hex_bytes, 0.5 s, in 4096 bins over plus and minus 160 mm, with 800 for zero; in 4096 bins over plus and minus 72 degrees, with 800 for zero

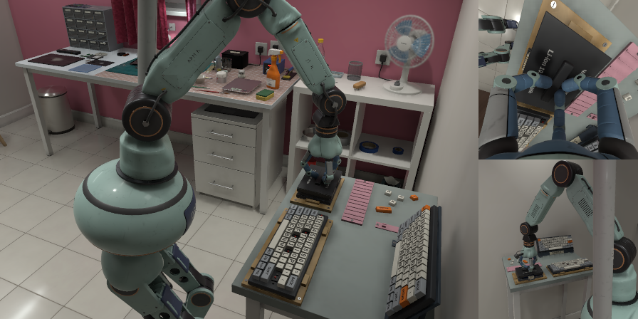R 247 628 985, 4 100 0, 91 -4 -41, 15, tips 0 -19 132, 10 9 130, -10 9 131. Base. Camera 675, 0 50 87, 100 0 0

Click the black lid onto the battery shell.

7FD7FE864800800800FF9800800800800800800800800800800800800
